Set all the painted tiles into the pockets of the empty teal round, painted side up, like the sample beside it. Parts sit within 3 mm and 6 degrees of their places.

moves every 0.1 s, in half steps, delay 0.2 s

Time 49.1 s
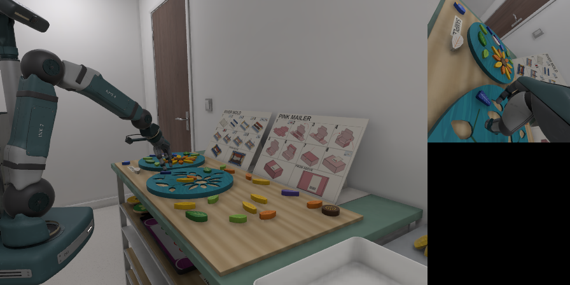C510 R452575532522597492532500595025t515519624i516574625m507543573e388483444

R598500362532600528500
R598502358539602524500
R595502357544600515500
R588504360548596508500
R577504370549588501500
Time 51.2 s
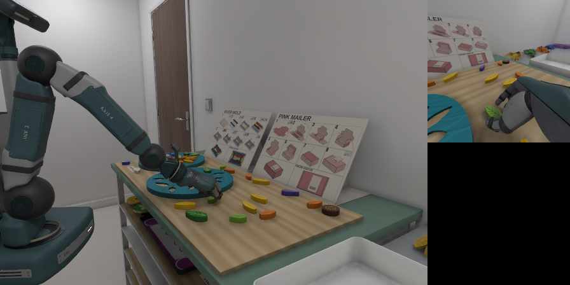C510 R496584469528576558589502455017t515524624i516569625m507543574e394483433

R500502500t500504500i500495500
Rt500505500i500495500
Rt500502499i500498499
Rt500505498i500495498m500500498
R500500500498498501500m500500497
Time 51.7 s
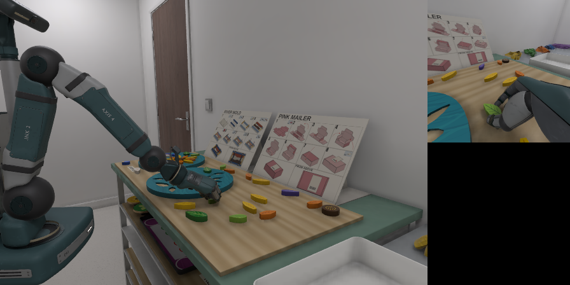C510 R496585468528577558589502455011t516528625i516564626m507543574e395483434

R501498502489492504500t500506499i501494499m500500497
R501494504479484508500m500500497
R505494507466472513500m500500497
R507496508454458515500m500500497
R507496508449446513500
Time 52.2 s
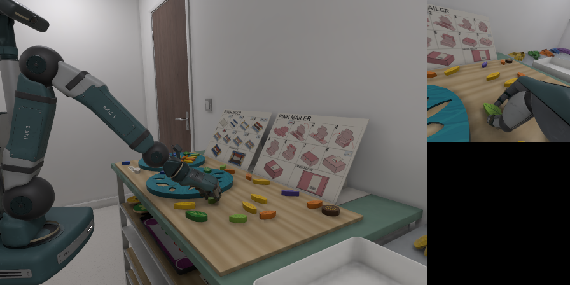C510 R496585469520584551593501462010t515528624i516563626m507544570e395483434

R505496509447438507500m500500498
R502496510447430501500
R501500513447426495500
R498500511450424487500
R495500510452424480500
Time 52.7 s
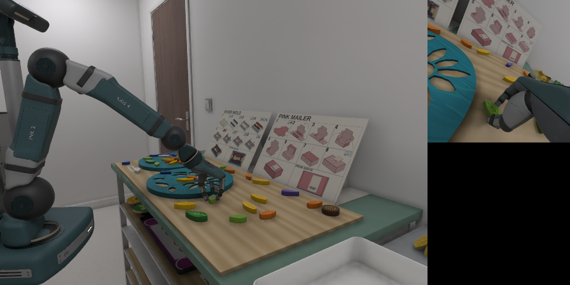C510 R497585470498600504597501523010t515528624i516563626m507544567e399485436

R493502509453424473500
R490504508455428466500
R489504504458436458500
R486506503463444454500
R488506502470456456500
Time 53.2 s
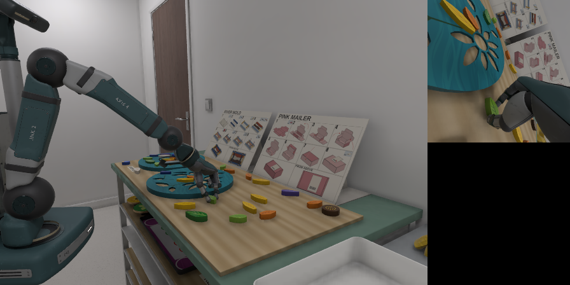C510 R496585470534589471563501578010t515528624i516563626m507544567e396484436

R492506501476466460500
R496502500486480473500
R498494501493492488500
R498480501
R495468504500498500500
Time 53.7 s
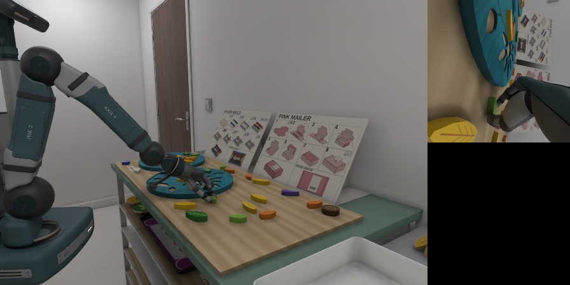C510 R496585470565569469541502591010t515528624i516563626m507544567e394483436

R483466517501496502500
R466472534501490502500
R442484556501484504500
R422494577502478506500
R407500593502472506500
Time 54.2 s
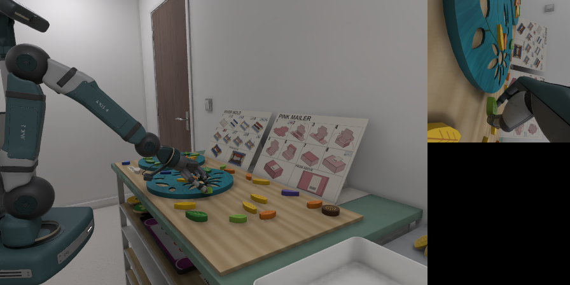C510 R491578476567569473535502593010t515528624i516563626m507544567e387482434

R396500604502468506500
R391500608502466506500
R388500611500464506500
R393500607500464506500
R401500600500468506500
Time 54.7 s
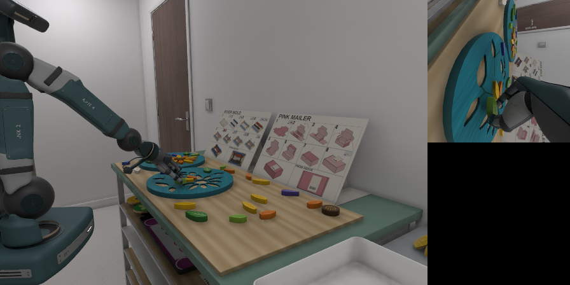C510 R465578501569572492509502600010t515528624i516563626m507544567e378481430

R414502584502474506500
R431502567501480504500
R456504542501486502500
R477506524
R489504511
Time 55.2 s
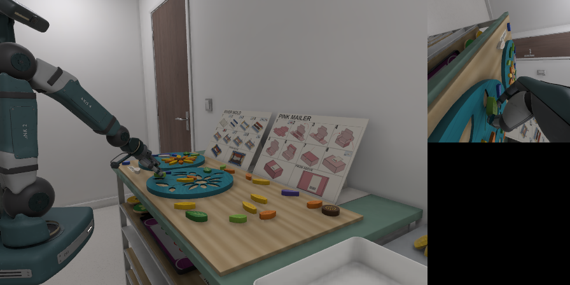C510 R445578522566575508485502599010t515528624i516563626m507544567e378481431

hold
hold
R498500501500500500500
hold
R500500500
hold
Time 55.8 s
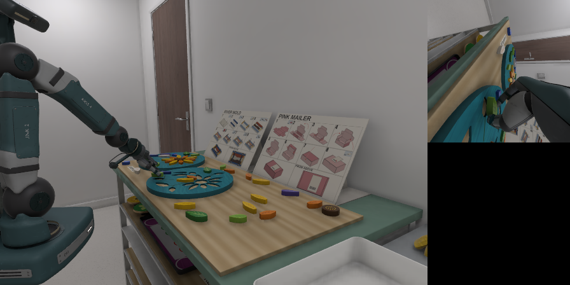C510 R442578524566575510483502599010t515528624i516563626m507544567e379481432

hold
R500502500504498494500
R502504499507496489500
R501508497507496489500
R502510499505496492500
R500512500502498495500
R500512500
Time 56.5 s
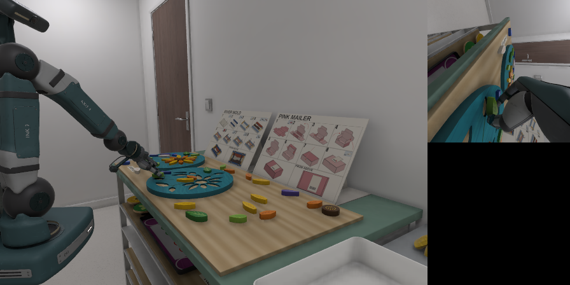C510 R443579524569571514481499598010t515528624i516563626m507544567e379481432

R500510500
R500508500
hold
Rt502506499i500495499m500500499
hold
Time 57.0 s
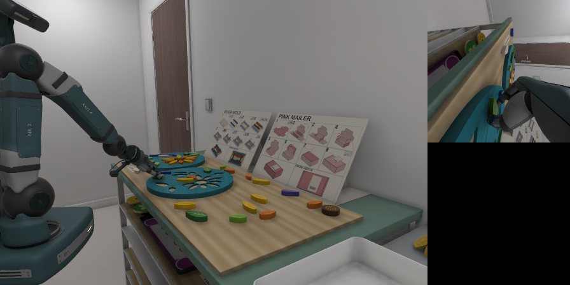C510 R443582524571569515480499598010t515528624i516563626m507544567e381482434

hold
hold
hold
hold
R500498500496500501500
R501496502493500505500
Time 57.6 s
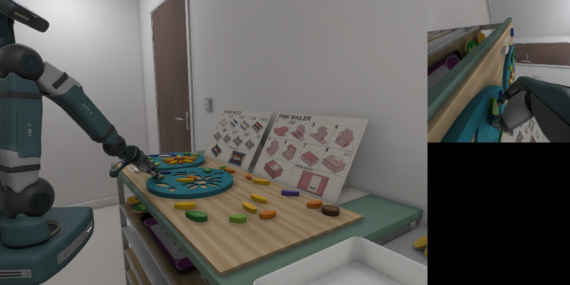C510 R443582524571569515480499598011t516527625i515562626m507544566e381482435

R501496504488500509500
R501496504483500511500
R501498502485500510500
R498500501491500505500
R500502500497500503500
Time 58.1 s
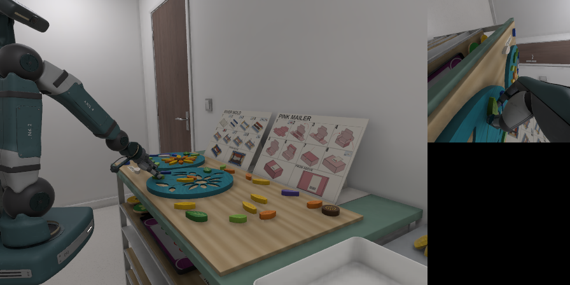C510 R443581524567574509480506598011t516528625i515563626m507544566e381482434

hold
R500504500500500500500
hold
R502506499t500506499i501496499
hold
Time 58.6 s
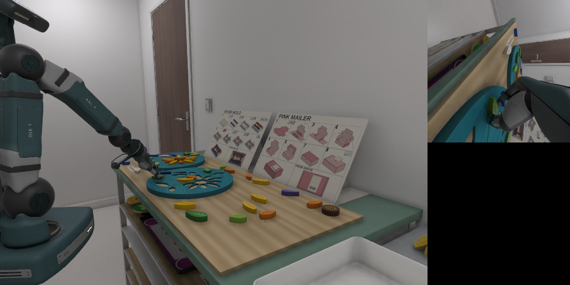C510 R443582524565576506480509597010t516528625i515563626m507544566e381482435

hold
hold
hold
R502504499t500503499i500498499
R502502499t501500500i500500501
R502494499t500498500i500502500
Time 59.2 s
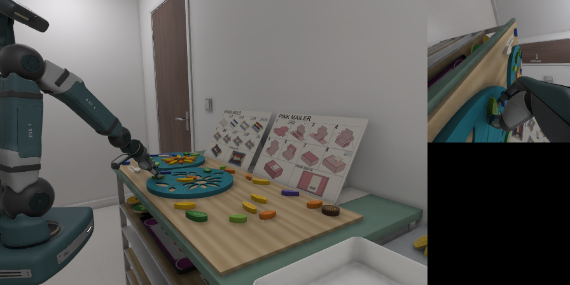C510 R443582524565576507480509597011t515527625i515562625m507544566e381482435

R502486499t500496500i500505500
R506476504501502502500t500490499i500511499m500500502
R514474510500504504500t500480499i500522499
R535480525500512511500t500484500i500519500m499500506
R561486543498522518500m499500506
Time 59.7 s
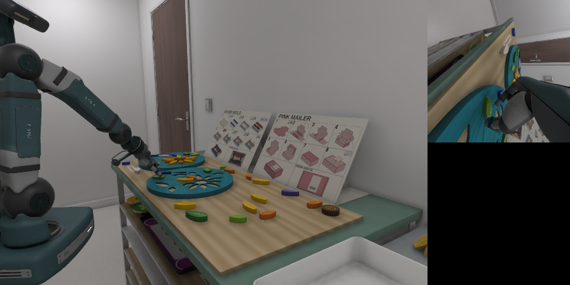C510 R444578525564576506481509598022t516520625i515571625m507544567e380482434

R588492563501530525500t500497500
R609496574502536529500m500500503
R624498585504540528500
R633498591508542527500
R635500592512542525500
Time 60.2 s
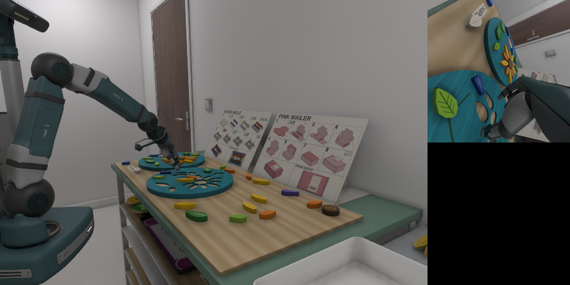C510 R464576539547588491504508600043t516507624i515586625m506543574e392485449

R635500590513542523500
R626500583512538519500
R611502573512532515500
R588510558511526511500
R566518544509518507500
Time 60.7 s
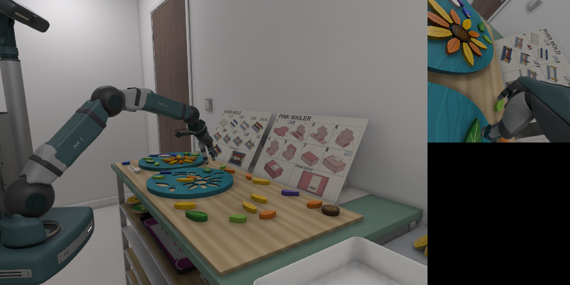C510 R497576563521597486539505592043t516507624i515587625m506543574e418507475

R539520524505510502500
R516518509504504500500
hold
R500502500
R500500500500500500500
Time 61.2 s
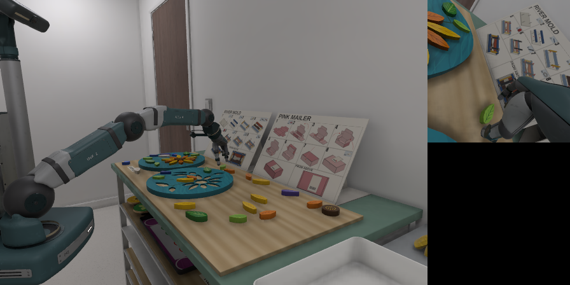C510 R509581571514598489549503587043t516507624i515587625m506543574e429528485

R500500500
hold
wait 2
R500508500t500505500i500495500
R502516499
R502520499499498498500i500495500
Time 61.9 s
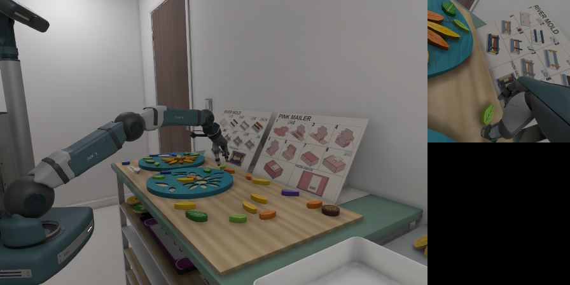C510 R509581571514598489549502587043t516507624i515587625m506543574e429528485

R500518500t500504500i500495500
Ri500495500
R500504500t500503500i500495500
Rt500504500i500495500
Rt500504500i500495500
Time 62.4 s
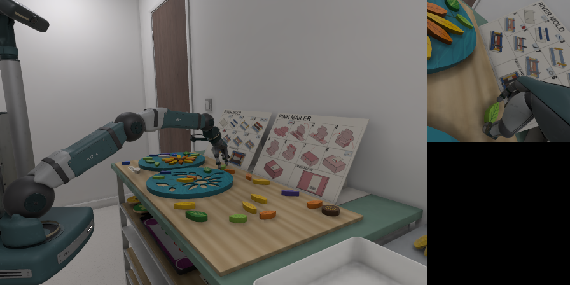C510 R509585571515598489549502587033t515513624i515579625m506543574e429528485

Rt500499500i500498500
Rt500503500i500496500m500500499
R500498500502502499500t500505499i500495499m500500497
R499498498504510505500t500507499i500494499
R501498497509520512500t500507499m500500497
R503500497516536520500m500500497
R505500496523548526500i501494499m500500497
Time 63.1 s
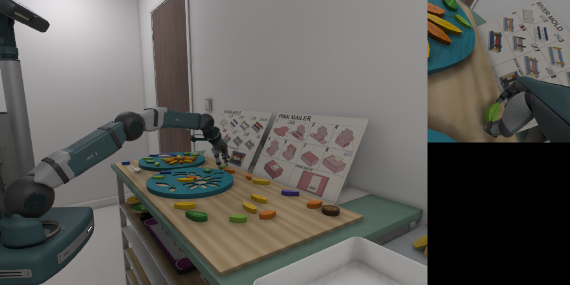C510 R509585571512599491553502585029t515515624i515574625m506543572e430528484

R506500493528556528500m500500497
R505502492534560528500
R503502490537560524500
R501502491538554520500
R502502493531540514500
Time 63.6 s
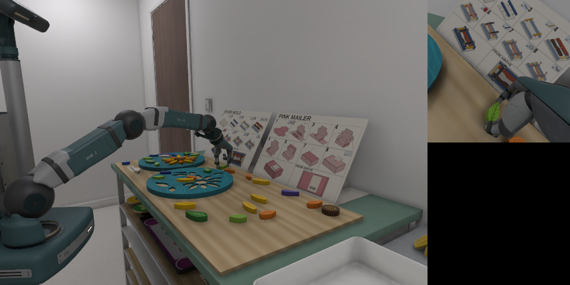C510 R509585570491599512583501556028t515516624i515574625m506544568e430525482

R500500494523528509500
R500492496512514504500
R500482496
R500472494
R497466482
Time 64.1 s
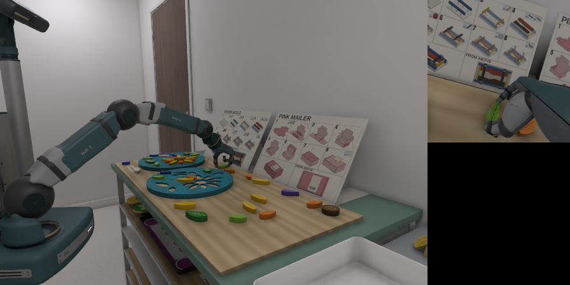C510 R509584570488591539596502526028t515516624i515574625m506543567e427517478

R491472454496500500500
R487480426493500498500
R483490404490500497500
R480496396490500497500
R482500402490500497500
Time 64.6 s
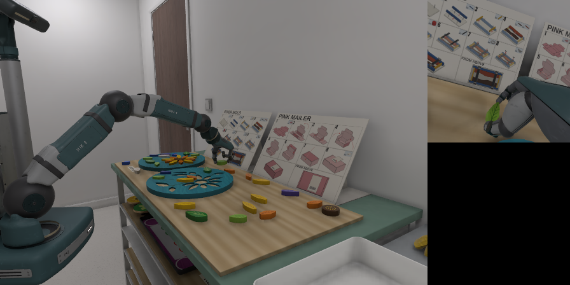C510 R508578560489592537597501526028t515516624i515574625m506543567e423509472

R486502418491500499500
R492504445
R496504474
R500504489498500501500
hold
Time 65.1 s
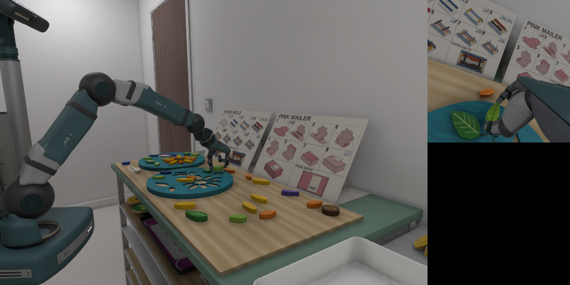C510 R503578537491595531597501525028t515516624i515574625m506543567e416497459

hold
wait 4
R502500499
R504502499501500497500
R504506499
R504508499
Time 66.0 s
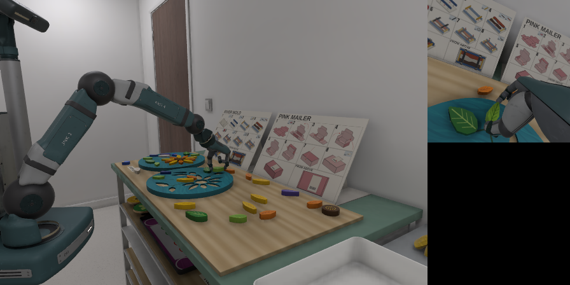C510 R504578536491595530597501525028t515516624i515574625m506543567e416497459

R502510499
R502512499
R500510500
R500508500
hold
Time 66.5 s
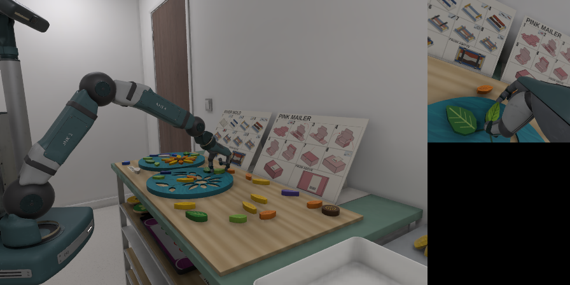C510 R504581536492595530597500525028t515516624i515574625m506543567e417498460

hold
hold
Rt501506500m500501499
hold
hold
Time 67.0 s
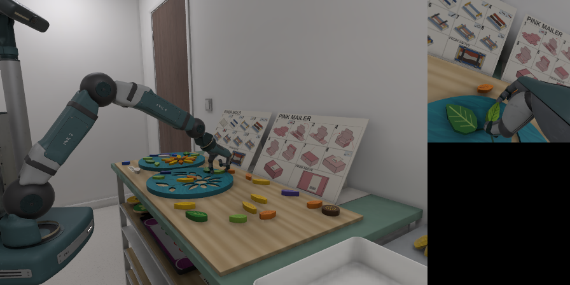C510 R504582536492595530597500525029t515515624i515574625m506544567e417498460

Rt501503500i500497500
R500498500t500500499i500499500m500499501
Rt500498500i500502500
R499496498t499496500i500504500
R499488498t500495500i500505500
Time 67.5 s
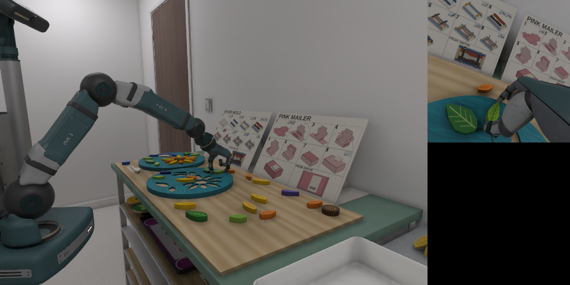C510 R504581536492595530597500526030t515514624i515575625m506544567e417498460

R500478500t500498500i500505500m500500501
R500474500i500504500m500500504
R500476500t500501500m500500505
R500486500m500500505
hold
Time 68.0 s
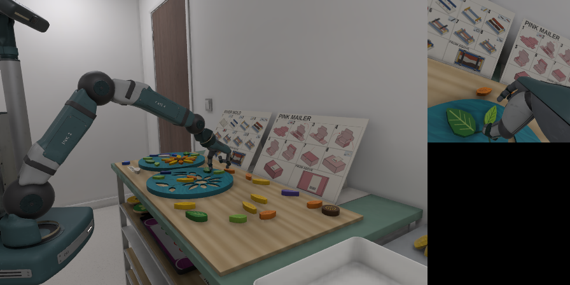C510 R504577536492595530597500525037t515510624i515581625m506543570e416497459

R500500500m500500502
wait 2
R494500485500502500500t500489500i500512500
R487500466t500487500i500513500
R477498438497504499500i500511500
R467498414496504500500
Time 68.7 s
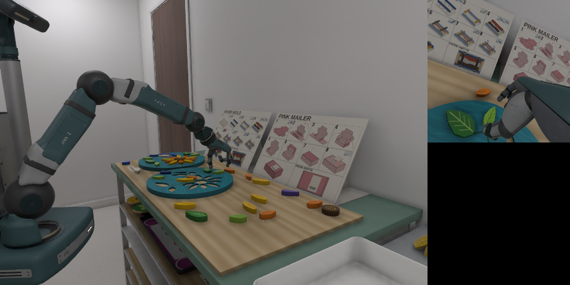C510 R503576534492595531597500525045t515506624i515588626m506543574e414495457

R459500392494506500500
R453500375494508500500
R448500363494510500500
R447500355492512501500
R447500353492514501500
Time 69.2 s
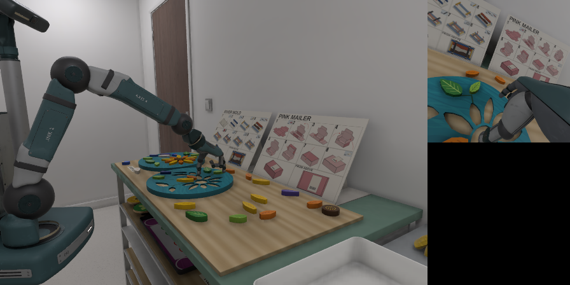C510 R495576511494596528598500520056t515498624i515596626m506543574e403487445

R448502357492516501500
R452502368493518503500
R460502383493516503500
R470508404494514502500
R476514426494512502500
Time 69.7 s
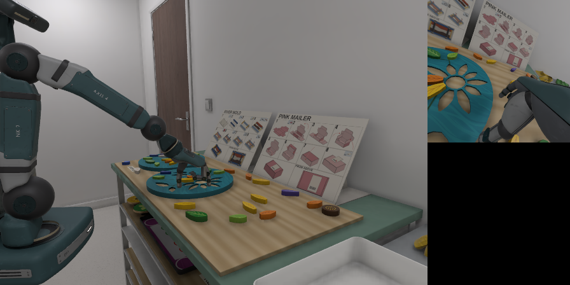C510 R481576475498597523600501506056t515498624i515595626m506543574e382482431

R487518456
R496516478498502501500
hold
hold
R501500497
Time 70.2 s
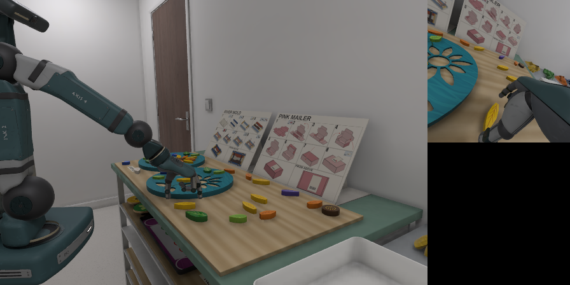C510 R475580460499598520600501498056t515498624i515595626m506543574e374481428

hold
R502500499500500500500
R500500500
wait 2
R502508499t500506500i500496500
R502518499
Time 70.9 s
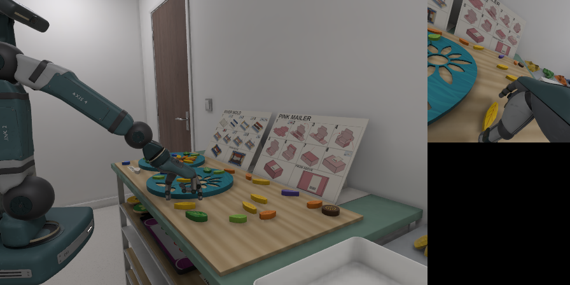C510 R475580459499598520600502498056t515498624i515595626m506543574e374481429

R502524499t500506500i500496500
R502520499t500506500i500496500
R502512499t500506500i500496500
Rt500505500i500496500
Rt500505500i500496500
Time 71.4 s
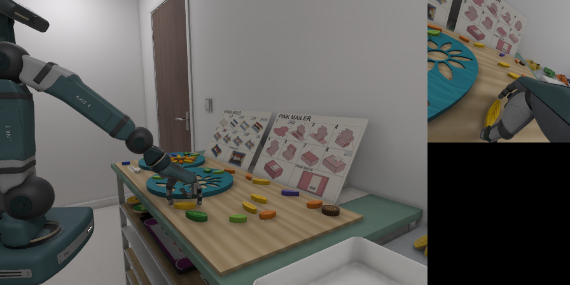C510 R476584459499598519600502498047t515505624i515590626m506543574e378481429

Rt500500501i500501500
Rt500503500i500497500m500500499
Rt500505500i500495500m500500497
hold
Rt500505500m500500497
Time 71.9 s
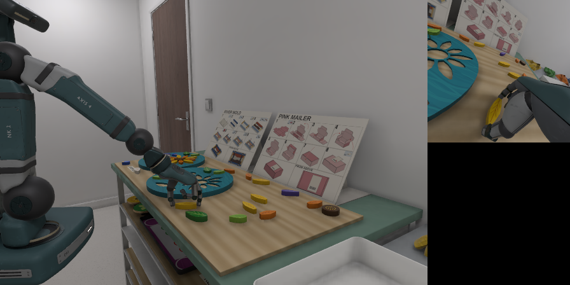C510 R476585459499598519600502498041t515509625i515588625m506543574e378481429

R500498500498498501500m500500497
R500498500494492500500m500500497
R501500502487484501500m500500497
R501500504478468498500
R500500506468454495500
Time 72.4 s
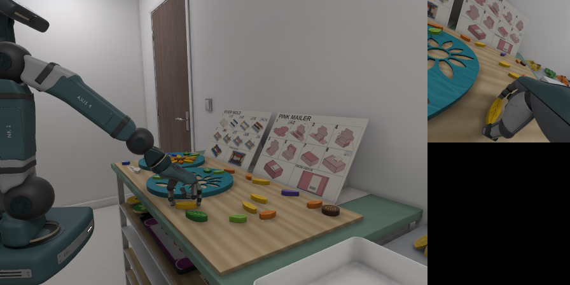C510 R476585459498598517600502500041t515510625i515587625m506543569e378481429

R497500510462444491500
R495502510461436487500
R495504508458434480500
R492504507460436474500
R491502505463442471500
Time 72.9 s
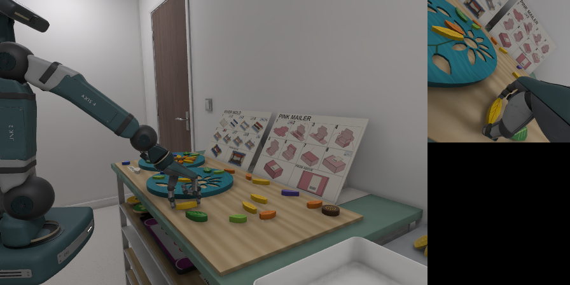C510 R476585460504599489591501542040t515510625i515587625m506543567e379481430

R491502504470450471500
R493502503478466476500
R496500501488480485500
R498488501495492493500
R500476504499498498500
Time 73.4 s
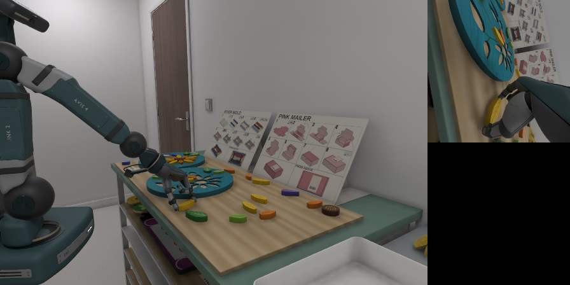C510 R475585460538587469561502579040t515510625i515587625m506543567e376481429

R501468515500498500500
R504468528501494502500
R507478557502490506500
R509486586505486507500
R513494608505484507500
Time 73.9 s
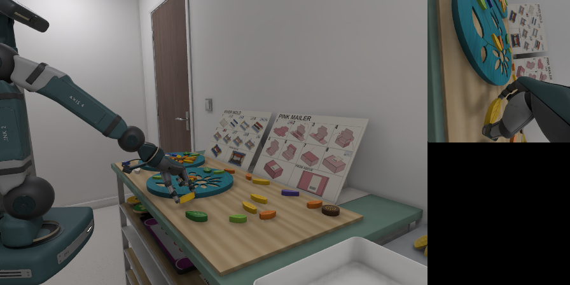C510 R476579463542586470556502583040t515510625i515587625m506543567e372482427

R512498615505484507500
R509502608505486507500
R508502593504488505500
R504504561503492503500
R499504532
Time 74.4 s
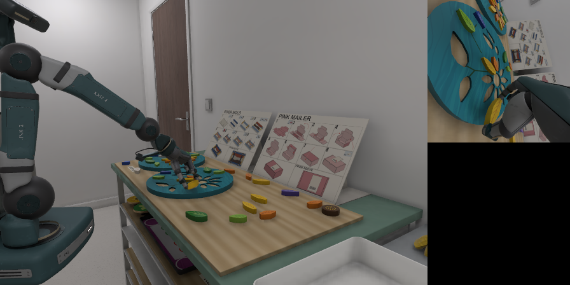C510 R479577489540589478544502590040t515510625i515587625m506543567e384482433

hold
hold
hold
hold
R500500500
